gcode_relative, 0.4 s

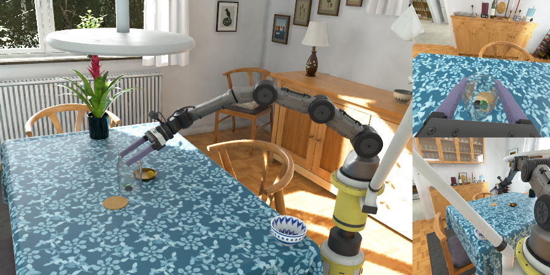R 761 205 185, 64 59 -49, 67 -74 0, 65. Camera 221 1275 722, 23 -91 -36, -96 -26 5

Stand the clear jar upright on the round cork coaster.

G91 G1 X44.3 Y5.6 Z-35.0 A-0.1 B0.1 C-5.3 S56.9
